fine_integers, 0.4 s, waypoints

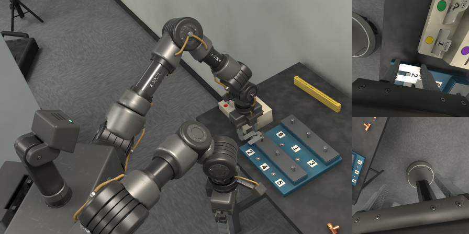R 448 89 340, 0 0 -100, 0 -100 0, 110. L 379 615 54, 0 0 -100, 70 72 0, 49. Camera 683 -555 1349, -32 65 -69, 95 27 -18
44841,8881,34039,31407,-5,-5,11000,37859,61522,5363,-11783,-29108,-4,4894

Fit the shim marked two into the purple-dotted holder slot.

44840,8879,34039,31410,-4,-3,11000,37828,61464,8818,-11534,-29219,-7,3896
